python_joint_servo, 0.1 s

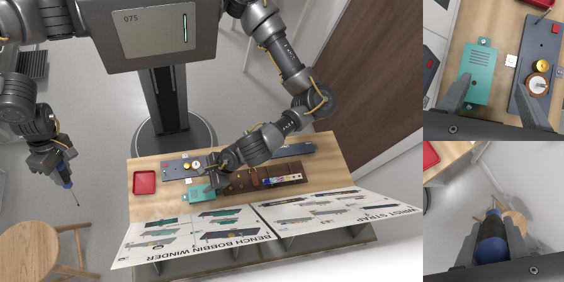R joints 129 45 -139 143 -61 -18 -66, 421 -338 241, 34 -7 -94, 84 -43 33, 29. L joints 66 27 -82 101 -68 -11 -117, 471 66 78, -2 -42 -91, -100 6 0, 62. Torso joints 771. Base. Camera 753 -26 1002, -41 15 -90, 24 97 5
right.servo_j([2.252, 0.787, -2.418, 2.504, -1.073, -0.313, -1.153])
right.gripper.move(0.029)
left.servo_j([1.156, 0.471, -1.425, 1.769, -1.179, -0.197, -2.044])
left.gripper.move(0.062)
torso.move(0.771)
base.move(0.000, 0.000, 0.000)

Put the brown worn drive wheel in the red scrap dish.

right.servo_j([2.253, 0.787, -2.418, 2.505, -1.073, -0.313, -1.152])
right.gripper.move(0.001)
left.servo_j([1.117, 0.529, -1.429, 1.978, -1.196, -0.275, -1.916])
